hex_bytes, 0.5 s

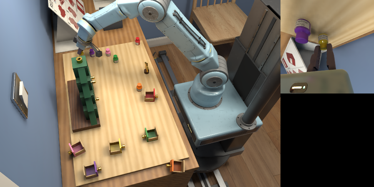R -292 822 887, -40 90 15, -33 0 -94, 18. Camera 1678, 0 79 61, 100 0 0

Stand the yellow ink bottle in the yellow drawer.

A1E9C051D7B080075FCDA
